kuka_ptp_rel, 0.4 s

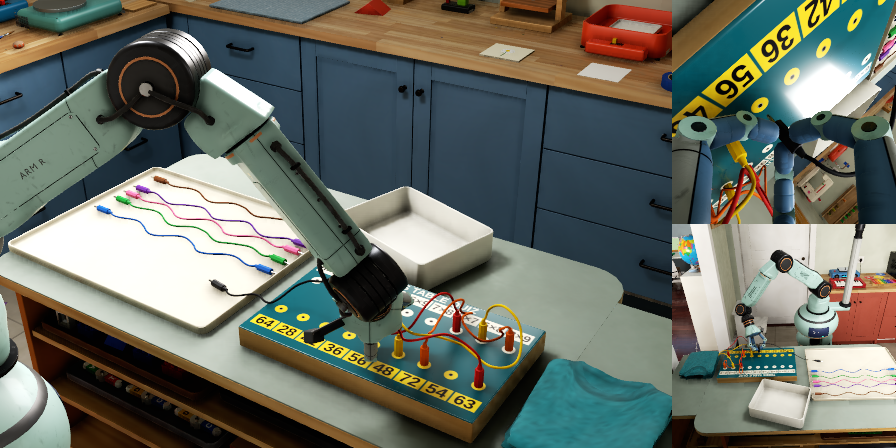R joints 61 44 94 63 61 -135, 377 -392 879, 59 35 -73, 64 36 68, 12, tips 0 -14 131, 12 7 131, -12 7 131. Torso joints 248. Base. Camera -552 -984 1669, 71 50 -49, 57 -82 -2

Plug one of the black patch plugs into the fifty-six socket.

PTP_REL {A1 -0.08, A2 1.06, A3 -0.56, A4 -0.30, A5 -0.07, A6 0.35}
GRIP(0.0)
SET_thumb({thumb_x 0.0, thumb_y 1.5, thumb_z -1.0})
SET_index({index_x -1.6, index_y -0.9, index_z -1.5})
SET_middle({middle_x 1.9, middle_y -0.9, middle_z -1.8})
